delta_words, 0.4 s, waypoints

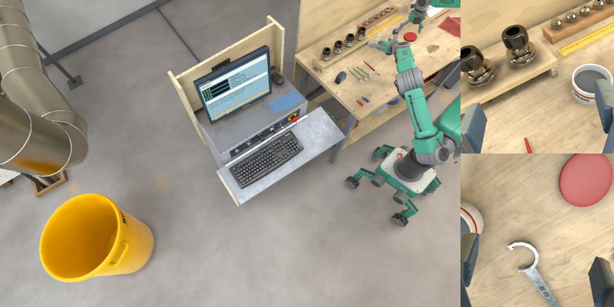R 948 1336 1419, 0 100 0, 97 0 -23, 103. L 742 1303 1317, -17 50 85, 98 0 20, 102. Base. Camera 1545, -13 89 43, 99 14 0

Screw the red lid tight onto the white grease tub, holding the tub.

R right 1 away 1 tipaway 0 L right 1 away 1 tipaway 0 B472388553
